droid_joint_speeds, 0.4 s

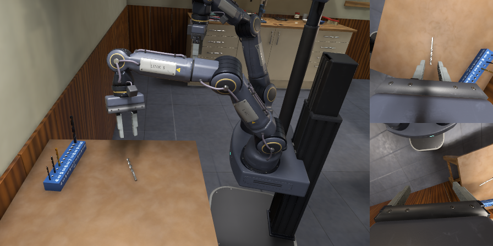R joints -46 33 9 48 -18 115 49, 376 40 291, 0 0 -100, 0 100 0, 110. L joints 8 35 4 50 -36 100 -65, 529 410 126, -15 22 -96, 84 55 0, 32. Torso joints 372. Base. Camera 257 1096 595, 12 -86 -50, -98 -18 7

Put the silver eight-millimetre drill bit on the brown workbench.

done
